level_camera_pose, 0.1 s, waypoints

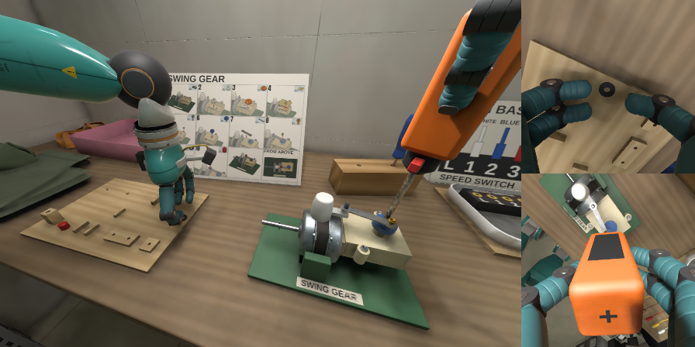R 171 17 161, -1 100 2, 78 -1 62, 35, tips 0 -26 145, 12 26 146, -12 27 146. L -161 254 263, -1 100 0, 16 0 -99, 28, tips 0 23 130, 12 -22 131, -12 -22 131. Base. Head 5 32. Camera 286, 0 53 85, 100 0 0
R543504290499600502578499562035t500500500i500500500m500500500 L460564316499600500516500401028t500500500i500500500m500500500 B500500500 E500500

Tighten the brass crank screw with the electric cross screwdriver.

R543504290499600502579499561021t500529488i500474490m500475491 L460564316499600500516500401027 E496495
